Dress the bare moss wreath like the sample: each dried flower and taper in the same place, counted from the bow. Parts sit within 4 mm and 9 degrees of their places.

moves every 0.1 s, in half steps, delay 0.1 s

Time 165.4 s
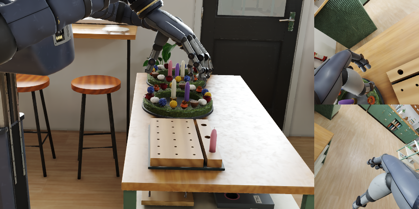C520 R512558463500600500598500482096t515488623i521606624m504606625r487607622l472604602e432533413 L545608619500600500400500491034t514478624i524429625m506429625r490459566l478461560e464556675

L511500369500522500500
L511498372500522500500e568540424
L511500372500520500500e567532419
L512502370500518500500
L510512371500518500500
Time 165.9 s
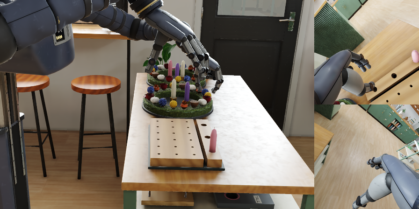C520 R512558463500600500598500482096t515488623i521606624m504606625r487607622l472604602e432533413 L549608583500600500401500511034t514478624i524429625m506429625r490459566l478461560e483570655

L509524375498516499500
L508540393498512499500
L505552417498510499500
L504554451e505520461
L502548478500502500500
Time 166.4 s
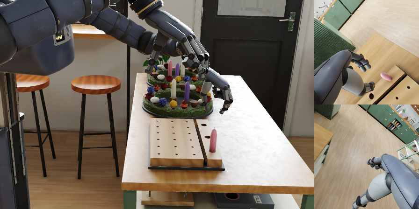C520 R512558462500600500598500482096t515488623i521606624m504606625r487607622l472604602e432533413 L551616553500600500403500524034t514478624i524429625m506429625r490459566l478461560e493578632

L501528494
hold
hold
hold
hold
L499516502
